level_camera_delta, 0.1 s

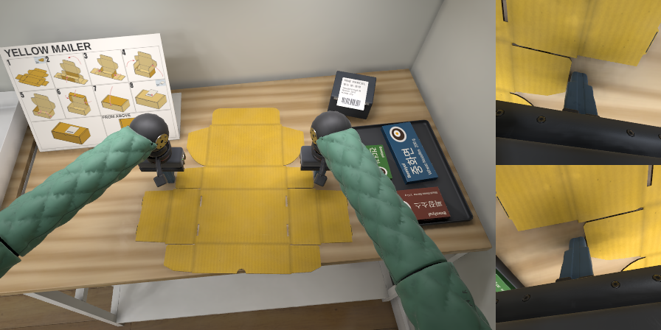R 156 820 463, 0 100 0, -100 0 2, 0. L -250 820 470, 0 100 0, -100 0 2, 0. Base. Camera 832, -4 85 53, 100 4 0

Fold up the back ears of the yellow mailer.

R500503500500500500500 L500503500500500500501 B500500500
